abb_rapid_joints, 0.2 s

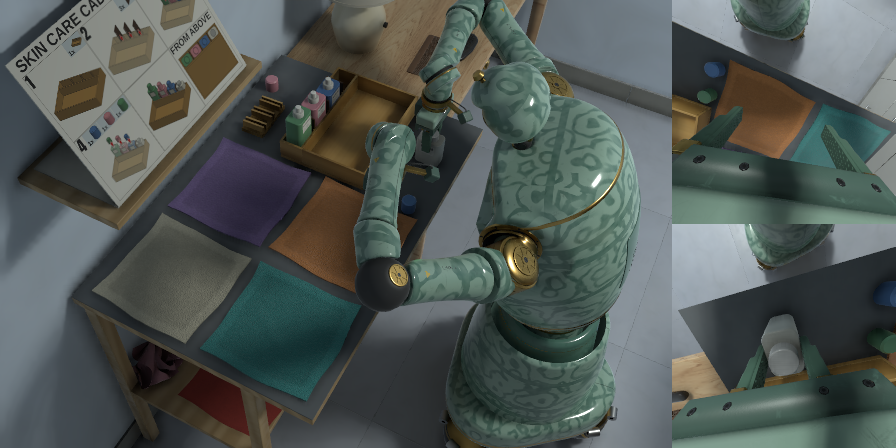R joints 127 53 -94 142 -109 106 -113, 381 -185 65, -1 1 -100, 20 98 1, 43. L joints 148 45 -93 126 163 -114 119, 406 162 187, 0 0 -100, 0 100 0, 110. Torso joints 123. Base. Camera 196 1164 1481, 18 -58 -79, -95 -31 1
T_ROB_R: MoveAbsJ [127.1,53.3,-93.5,142.4,-109.3,106.1,-113.5], vmax, fine, tool0;
T_ROB_R: g_MoveTo 42.8;
T_ROB_L: MoveAbsJ [147.6,45.1,-92.9,126.1,162.7,-114.5,119.4], vmax, fine, tool0;
T_ROB_L: g_MoveTo 110.0;
Set_torso [123.5];
Set_base [0.0,0.0,0.0];

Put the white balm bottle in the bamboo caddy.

T_ROB_R: MoveAbsJ [128.8,53.2,-92.2,141.5,-107.3,107.6,-114.8], vmax, fine, tool0;
T_ROB_R: g_MoveTo 36.9;
T_ROB_L: MoveAbsJ [147.7,45.1,-92.9,126.2,162.7,-114.4,119.4], vmax, fine, tool0;
Set_base [0.0,0.1,0.0];
